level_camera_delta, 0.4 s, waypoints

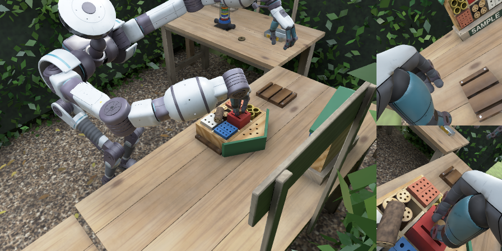R 160 802 949, -1 100 2, 49 -1 87, 6, tips 22 44 153, 30 70 155, 6 70 155. L 410 697 1321, 0 100 0, -68 0 73, 51, tips 21 -23 153, 30 -94 155, 6 -94 154. Camera 940, -5 68 73, 100 7 0

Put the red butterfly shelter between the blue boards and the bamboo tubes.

R499510500500500500494t501517495i499489496m501494497 L500500500t500500500i500500500m500500500
